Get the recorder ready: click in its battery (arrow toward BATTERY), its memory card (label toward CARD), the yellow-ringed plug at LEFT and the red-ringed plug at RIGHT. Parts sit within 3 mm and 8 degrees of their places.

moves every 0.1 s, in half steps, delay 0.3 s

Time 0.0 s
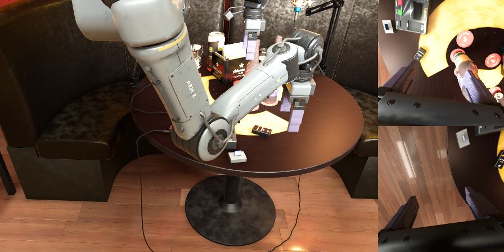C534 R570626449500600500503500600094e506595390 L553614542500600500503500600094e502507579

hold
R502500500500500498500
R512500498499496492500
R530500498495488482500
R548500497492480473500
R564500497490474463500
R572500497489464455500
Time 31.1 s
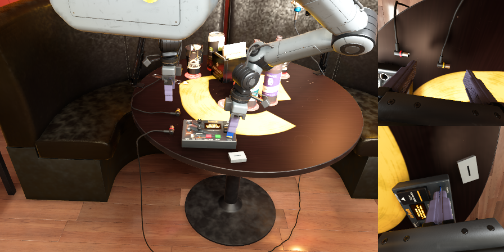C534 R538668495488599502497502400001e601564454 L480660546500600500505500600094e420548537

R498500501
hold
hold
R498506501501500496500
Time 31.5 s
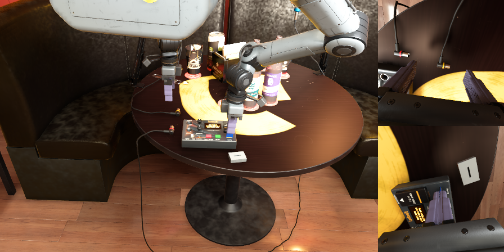C534 R538669495496600502497501400001e598566458 L480660546500600500505500600094e420548537

R498514501499500492500
R497516499
R500516500
R500516500
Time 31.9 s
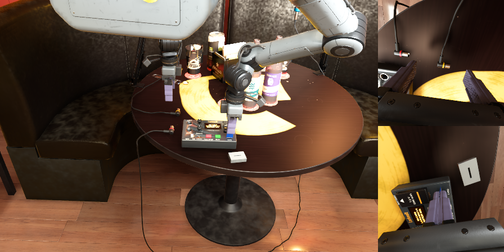C534 R538670495499600502497502400001e597567458 L481660546500600500505500600094e420548537

R500516500
R499518498
R499518498
hold
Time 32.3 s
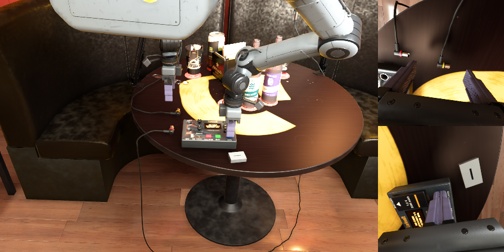C534 R537674495500600501497501400001e595568459 L480660546500600500505500600094e420548537

R499508498
hold
hold
R500504500
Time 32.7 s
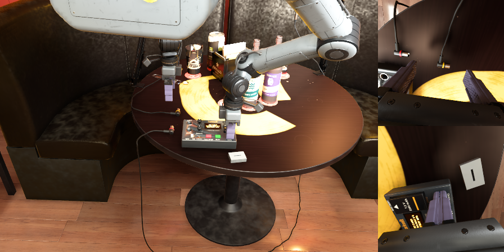C534 R537675495500600501497501400001e594569459 L481660546500600500505500600094e420548537

R500500500
hold
R500500500500500500515
hold
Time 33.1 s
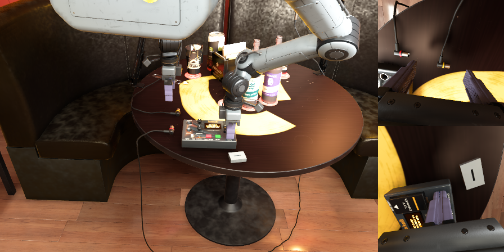C534 R537675495500600501497501400001e594569459 L480660546500600500505500600094e420548537

hold
hold
hold
hold
